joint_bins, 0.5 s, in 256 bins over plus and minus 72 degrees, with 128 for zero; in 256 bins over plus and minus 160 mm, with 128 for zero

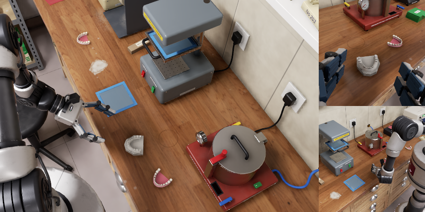R joints -32 65 108 -60 62 4, 401 1 137, 8 -85 -52, -99 0 -17, 91. Torso joints 300. Camera -80 -309 1166, 51 13 -85, 29 -96 3

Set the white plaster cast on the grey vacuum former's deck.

128 151 126 102 135 131 193 128
